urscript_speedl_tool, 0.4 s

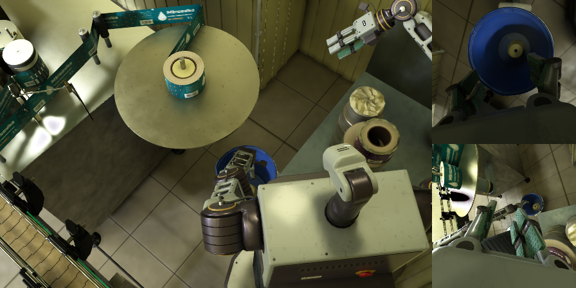R 323 1220 912, -72 69 -6, 68 72 13, 40. L 40 1914 796, 5 97 22, 15 21 -97, 92. Camera 2289, -5 90 43, 100 5 0

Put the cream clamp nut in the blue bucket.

speedl(in_tool([0.001, -0.004, -0.003, 0.00, 0.00, 0.00]), a=5) # right
rq_move(164) # right
speedl(in_tool([-0.004, -0.001, 0.002, 0.00, -0.01, 0.01]), a=5) # left
rq_move(45) # left
